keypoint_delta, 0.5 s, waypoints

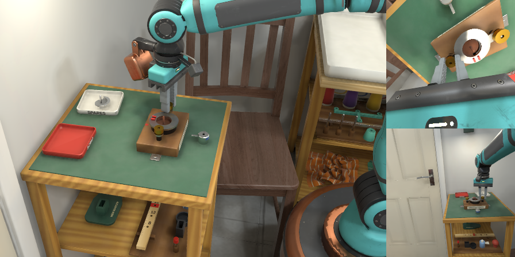R -41 617 905, 0 100 0, -47 0 -88, 20. Camera 1523, 2 61 79, 100 -3 0

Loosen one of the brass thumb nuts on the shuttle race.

R499499500468500481532500521
